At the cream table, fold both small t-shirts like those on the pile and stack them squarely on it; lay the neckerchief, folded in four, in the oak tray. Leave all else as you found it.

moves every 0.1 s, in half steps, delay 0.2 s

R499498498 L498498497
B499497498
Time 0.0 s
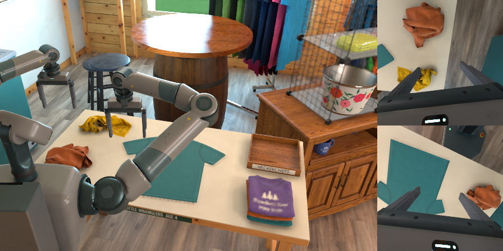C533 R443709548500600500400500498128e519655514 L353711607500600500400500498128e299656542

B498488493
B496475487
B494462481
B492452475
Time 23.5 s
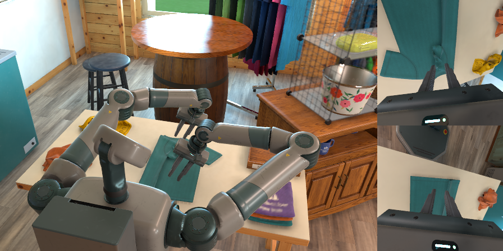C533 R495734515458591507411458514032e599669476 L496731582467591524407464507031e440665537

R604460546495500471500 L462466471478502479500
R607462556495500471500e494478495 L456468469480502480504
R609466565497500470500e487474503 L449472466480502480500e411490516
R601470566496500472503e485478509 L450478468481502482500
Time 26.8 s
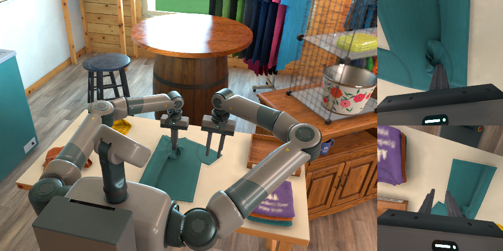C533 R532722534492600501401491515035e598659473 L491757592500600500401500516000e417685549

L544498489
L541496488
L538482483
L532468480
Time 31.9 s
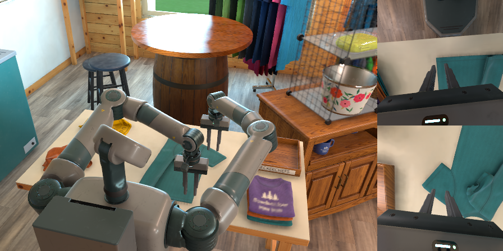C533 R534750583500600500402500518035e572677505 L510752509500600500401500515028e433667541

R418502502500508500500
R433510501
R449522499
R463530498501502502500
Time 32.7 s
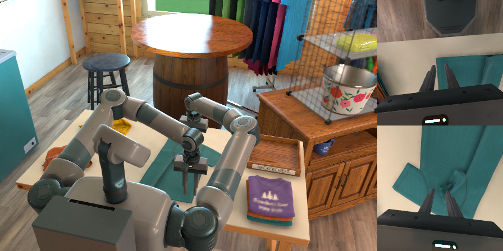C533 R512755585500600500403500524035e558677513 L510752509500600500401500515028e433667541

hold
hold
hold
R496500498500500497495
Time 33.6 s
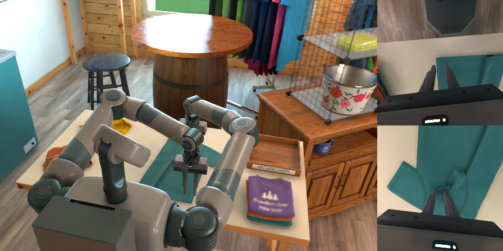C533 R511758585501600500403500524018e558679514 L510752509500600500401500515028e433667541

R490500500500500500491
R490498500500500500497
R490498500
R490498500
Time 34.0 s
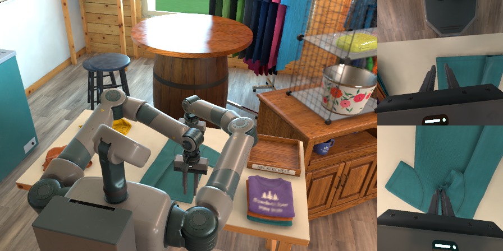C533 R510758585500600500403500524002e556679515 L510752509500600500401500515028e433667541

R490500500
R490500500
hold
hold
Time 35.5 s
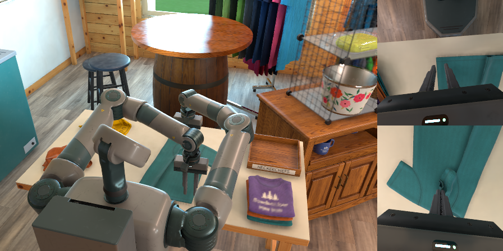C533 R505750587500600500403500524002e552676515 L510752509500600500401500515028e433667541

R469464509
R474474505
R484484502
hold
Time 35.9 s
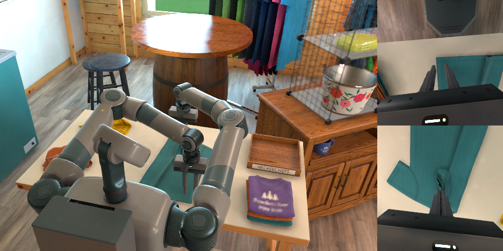C533 R500743588500600500403500524002e547672517 L510752509500600500401500515028e433666541

R497496500
hold
hold
hold
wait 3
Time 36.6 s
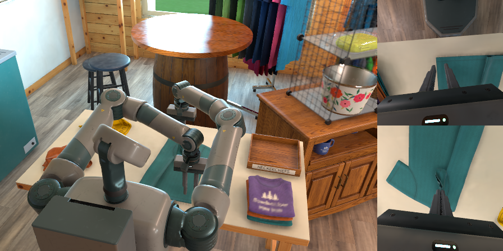C533 R498742589500600500403500524002e544672517 L510752509500600500401500515028e433666541

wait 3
Re487486500
Re479466496
Re472454494
Re469454493
Re467456493
Re462460494 L499500498
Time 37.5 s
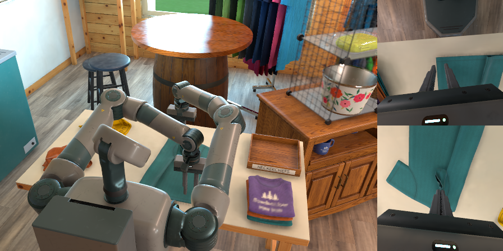C533 R498742589500600500403500524002e542666516 L510752509500600500401500515028e433666541

Re459462493
Re459464493
Re457466493
Re455470494
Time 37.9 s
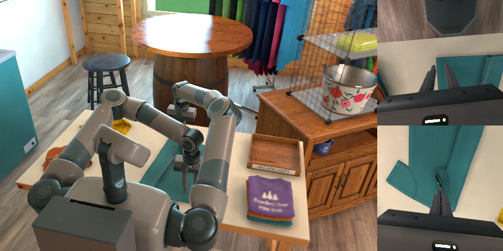C533 R498742589500600500403500524002e537658514 L510752509500600500401500515028e433667541

Re454476496
R494494499e460484498
R486486501e474500502
R474476505e485514509
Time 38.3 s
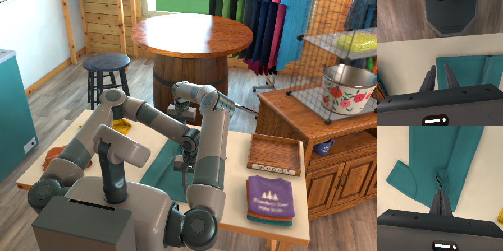C533 R498742589500600500403500524002e529651512 L510752509500600500401500515028e433667541

R462468509500498500500e485524514
R451462512e478530517
R445460514e468532517
R443462514e458532517
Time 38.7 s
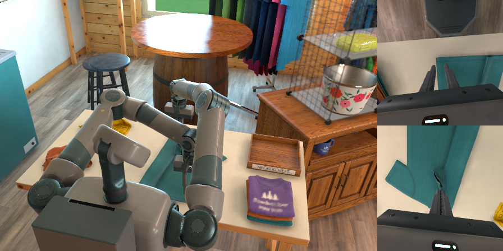C533 R495739590500600500403500523002e526651513 L510752509500600500401500515028e433667541

R441464513e448530518
R438466515e433528514
R450476511e440524511
R471488505e461518508
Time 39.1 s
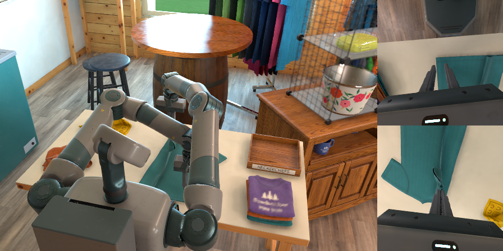C533 R485732593500600500403500523002e519654515 L509752509500600500401500515028e433667541

hold
hold
hold
hold
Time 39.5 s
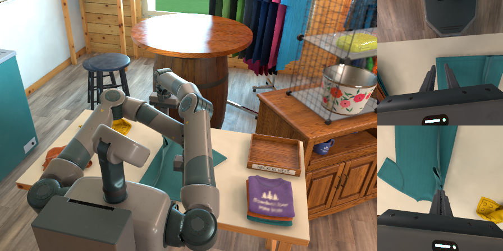C533 R478730595500600500403500523002e512656516 L509752509500600500401500515028e433667541

hold
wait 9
R496498498502500506500
R490500500504500515500
R482498503506502524500e551514504
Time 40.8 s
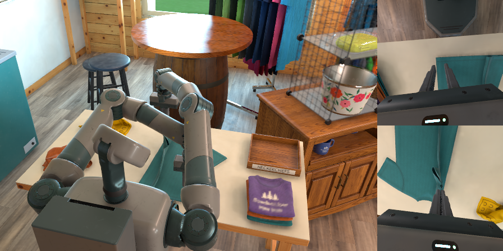C533 R479729595500600500403500523002e512656516 L509752509500600500401500515028e433667541

R472500506507502532500
R463500508508502537500
R453498511509500538500
R443500511509500538500
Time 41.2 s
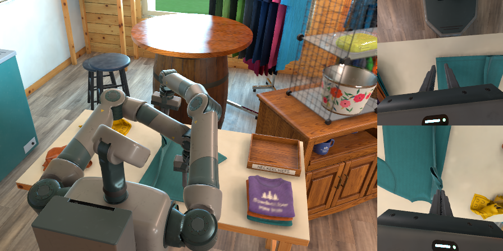C533 R475730596486599503404485523002e520657516 L509752509500600500401500515028e433667541

R440502514510500535500
R459504509508500529500
R486506501506500521500
R527506492503500510500
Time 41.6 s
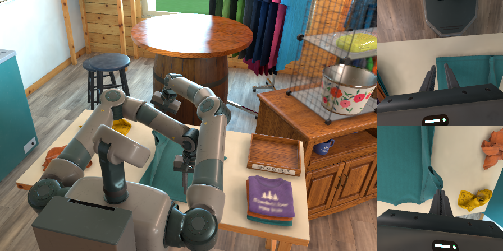C533 R466730598465593509410463522002e528660517 L509752509500600500401500515028e433667541

R553506484501500502500
R571510480500500497500e553496487
R574514478498500494500e547496486
R568522480498500494500e538500491
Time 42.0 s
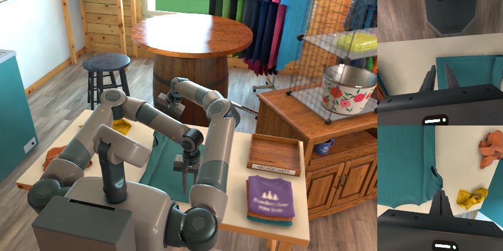C533 R471732597459591510412458521002e537661516 L510752509500600500401500515028e433667541

R562530482497500492500
R556540484498500491500
R552546485497500490500
R547550486497500490500
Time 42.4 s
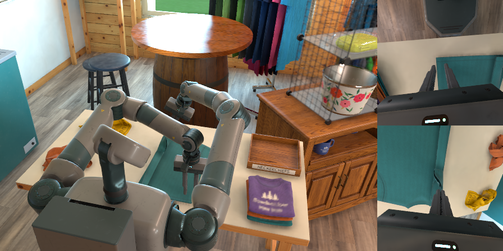C533 R483736594462592509411461522002e545660513 L510752509500600500401500515028e433667541

R545552486496500488500
R543554487497500487500
R537554489497500487500e512534509
R528548491499500488500
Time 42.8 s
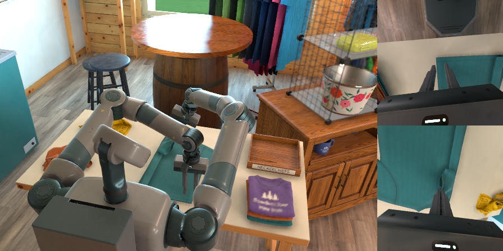C533 R491746592468595508408467523002e549662512 L510752509500600500401500515028e433667541

R522538493498500491500
R512520496
hold
hold
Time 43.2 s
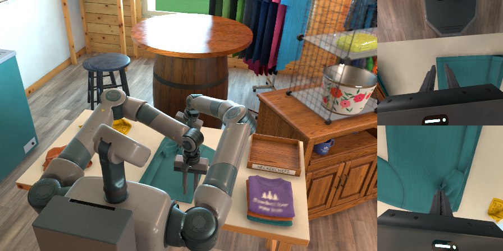C533 R497754591474596507406473523002e552666513 L510752509500600500401500515028e433667541

hold
hold
hold
R497498500
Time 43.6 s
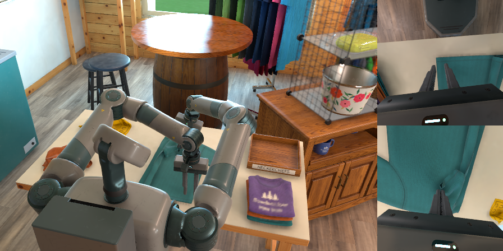C533 R497754591475597506406474523002e552666513 L510752509500600500401500515028e433667541

hold
hold
hold
hold
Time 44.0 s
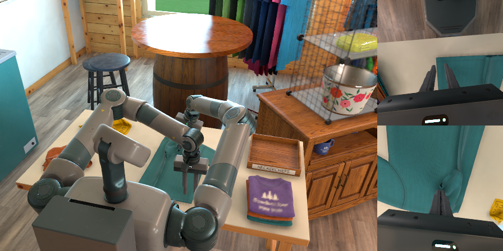C533 R497754591475597506406474523002e552667513 L510752509500600500401500515028e433667541

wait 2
R500498497
R505500496
R510500497
R515502496
R519504495
R519504495
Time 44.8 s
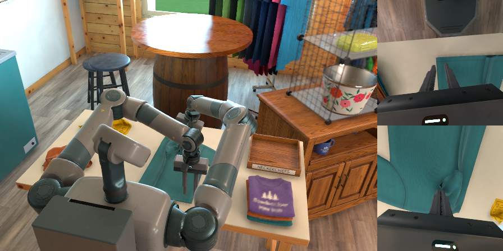C533 R498755591475597507406474523002e552667513 L510752509500600500401500515028e433667541

R516502495499498498500
R509500495
R505500496
hold
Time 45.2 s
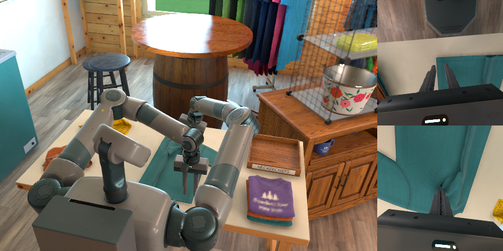C533 R501756590475597506406474522002e555667512 L510752509500600500401500515028e433667541

hold
hold
R499496498500500500507
hold
hold
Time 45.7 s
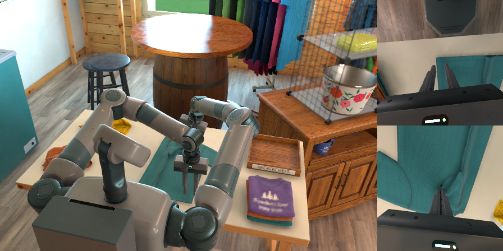C533 R502756590475597506406474522002e555668512 L510752509500600500401500515028e433667541

hold
R499498498500500500509
R499496498
R499494498500500500507
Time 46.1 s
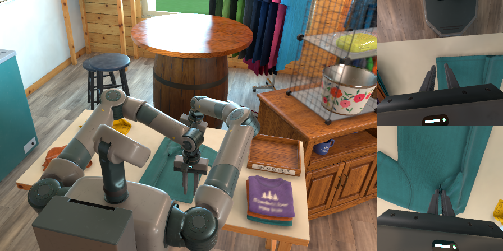C533 R502756590475597506406474522009e555668512 L510752509500600500401500515028e433667541

R499492498
R499490498
R499482498500502497500
R500474497
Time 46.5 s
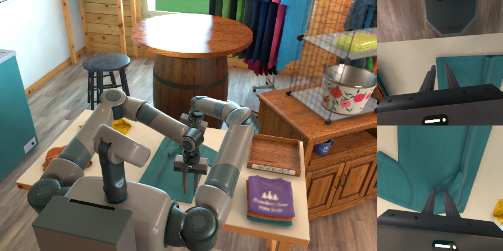C533 R502755590475597506406474522025e555668512 L510752509500600500401500515028e433667541

R505464496501500494500
R509458495499500493503
R519458492497500490500
R533464487496502488500
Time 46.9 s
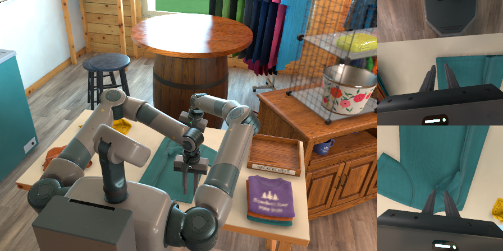C533 R503752590476597506406476523025e555665511 L510752509500600500401500515028e433667541

R558472480496500488500e519492488
R583476473497500487500e538492478
R605478466497500487500
R615482462496500485500
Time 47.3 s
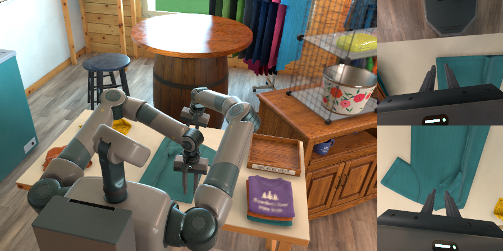C533 R508745589483598504404482524028e555661510 L509752509500600500401500515028e433667541

R610486463496500485500e558504470
R601492467496500485500e552510475
R585504472496500488500
R573518476497500490500
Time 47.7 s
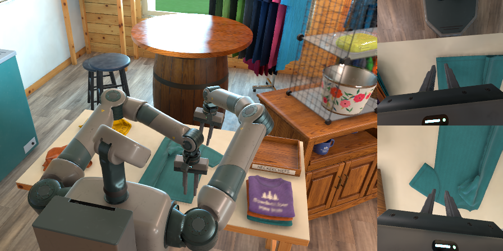C533 R527742583491600503403490524028e565659503 L510752509500600500401500515028e433667541

R561536481498500491500
R552548482499500493500
R542548485498500494500e527546499
R527540489
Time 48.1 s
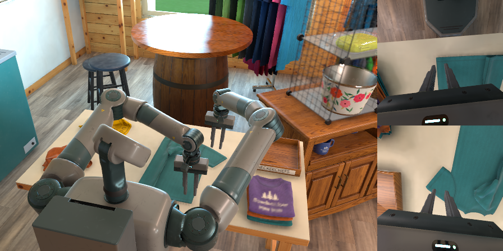C533 R541745579497600501403497524028e573661499 L510752509500600500401500515028e433667541

R515524493
hold
hold
hold
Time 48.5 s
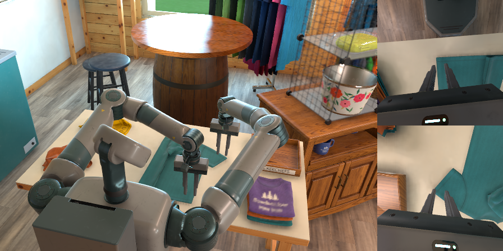C533 R548753577499600500403499524028e577667498 L510752509500600500401500515028e433667541

hold
R497506500 L496506495500502500500
R497512500500500497500 L494514492500506500500
R497518500 L491522489500508500500
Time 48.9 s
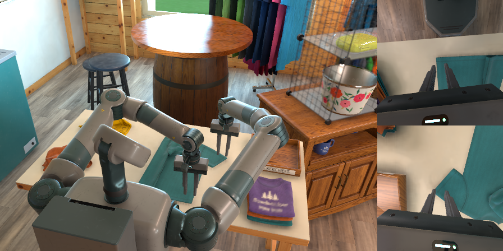C533 R548753577499600500403499524028e578667498 L510752509500600500401500515028e433667541

R498516501 L491524489500510500500
R499516498 L494524489500508500500
R499516498 L494522489500508500500
R499512498 L494514492
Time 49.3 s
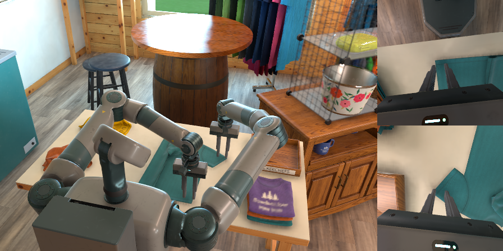C533 R548756577500600500403500524028e577668499 L509756508500600500402500520028e433669541

hold
hold
hold
hold
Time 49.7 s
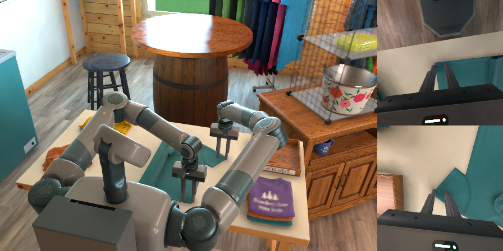C533 R548758577500600500403500524028e577669500 L508758506500600500403500523028e434671542

L499500498
R498502497 L499502498
R498504497 L499504498
R499506498 L499504498
R497506500 L499506498
hold
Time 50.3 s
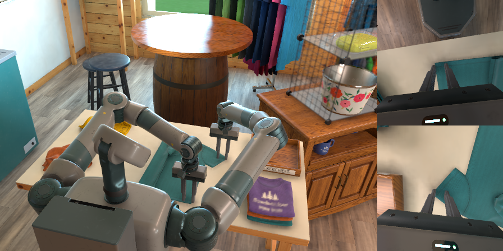C533 R548759577500600500403500524028e577670500 L508759506500600500403500523028e434671542

R496504498500500500493 L497504500500500500493
R494504499 L494504499
R493504501500500500490 L493504501500500500493
R493504501 L493504501
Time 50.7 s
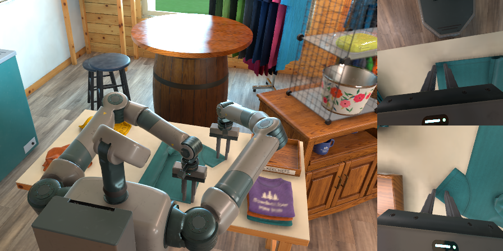C533 R548759577500600500403500524021e577670500 L508759507499600500403499523021e434671542

R492504499500500500494 L493504501499502498496
R492504499 L490504500
R492504499500498500497 L490504500502500499496
R490504500
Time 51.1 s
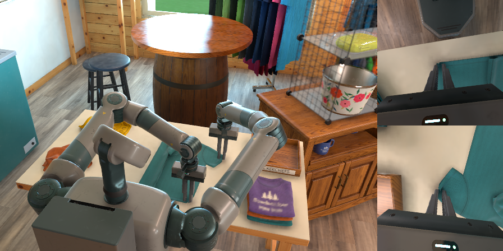C533 R547759577500600500403500524012e577670500 L507759507500600500403500523013e433671542

R490504500500500500497 L493504501500500500497
L490504500
R493504501500500500495 L490504500
R493504501 L490504500
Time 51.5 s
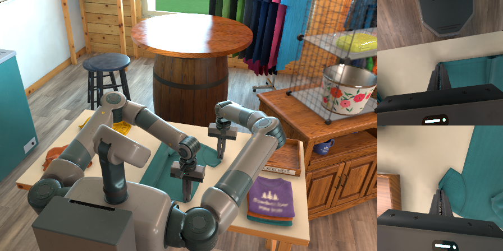C533 R546759577501600500403500524003e576670501 L506759507500600500403500523003e432671542

R493504501
R494504499
L494504499
hold
